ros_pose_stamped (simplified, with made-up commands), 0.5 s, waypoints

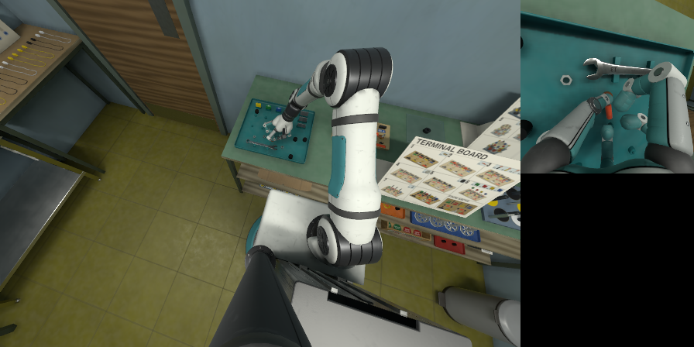R 502 279 21, -29 31 -91, 72 69 1, 21, tips 0 1 146, 25 -8 108, 16 22 108, -16 22 108, -26 -8 108. Base. Camera -4 203 818, 35 10 -93, 28 -96 0
pose: {position: {x: 0.5016, y: 0.2794, z: 0.0207}, orientation: {x: -0.382, y: -0.898, z: -0.088, w: 0.199}}
gripper: {position: 0.0210}
thumb: {thumb_x: 0.0000, thumb_y: 0.0015, thumb_z: 0.1455}
index: {index_x: 0.0255, index_y: -0.0081, index_z: 0.1082}
middle: {middle_x: 0.0158, middle_y: 0.0218, middle_z: 0.1083}
ring: {ring_x: -0.0159, ring_y: 0.0219, ring_z: 0.1080}
little: {little_x: -0.0258, little_y: -0.0084, little_z: 0.1082}
base: {forward: 0.0000, left: 0.0000, turn_left: 0.000}

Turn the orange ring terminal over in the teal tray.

pose: {position: {x: 0.5009, y: 0.2797, z: 0.0240}, orientation: {x: -0.382, y: -0.897, z: -0.091, w: 0.204}}
gripper: {position: 0.0225}
thumb: {thumb_x: 0.0000, thumb_y: -0.0031, thumb_z: 0.1486}
index: {index_x: 0.0256, index_y: -0.0081, index_z: 0.1081}
middle: {middle_x: 0.0162, middle_y: 0.0217, middle_z: 0.1083}
ring: {ring_x: -0.0159, ring_y: 0.0220, ring_z: 0.1079}
little: {little_x: -0.0263, little_y: -0.0088, little_z: 0.1085}
